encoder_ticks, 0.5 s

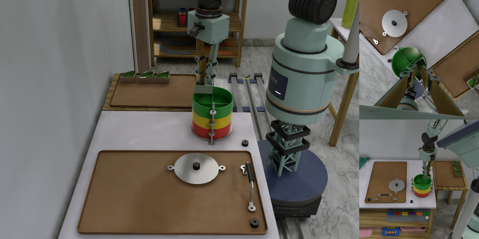R joints -12 24 131 0 25 -6, 559 117 208, 0 0 -100, 32 -95 0, 22. Torso joints 149. Base. Camera 1088 1148 867, -31 -75 -59, -92 38 0
1906,2317,3544,2047,2329,1981,22,149,0,0,2048

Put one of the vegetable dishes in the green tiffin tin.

1907,2341,3554,2047,2295,1975,22,149,0,0,2048
